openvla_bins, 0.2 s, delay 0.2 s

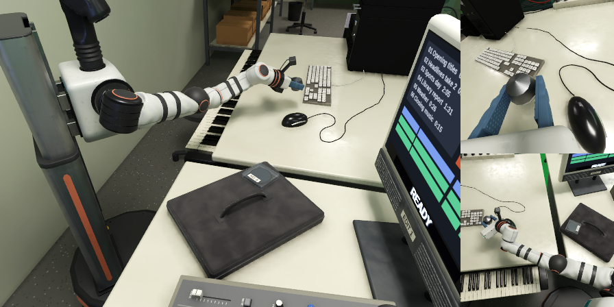R 274 -264 1211, 84 10 54, 40 56 -73, 49. Camera 641, 0 -79 -61

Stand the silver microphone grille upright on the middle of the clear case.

128 117 120 128 128 128 118
